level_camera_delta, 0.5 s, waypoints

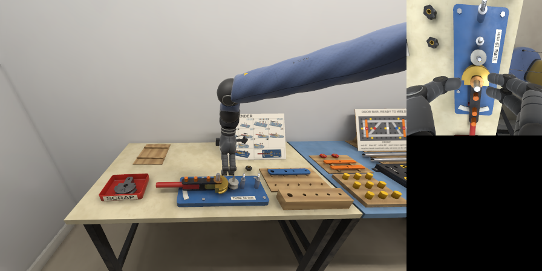R 101 445 561, 0 100 0, 2 0 -100, 49, tips 0 -37 159, 15 35 161, -15 35 161. Base. Camera 585, 0 44 90, 100 0 0

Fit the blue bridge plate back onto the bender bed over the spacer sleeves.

R679513554500500500501t500500500i500500500m500500500 B500500500
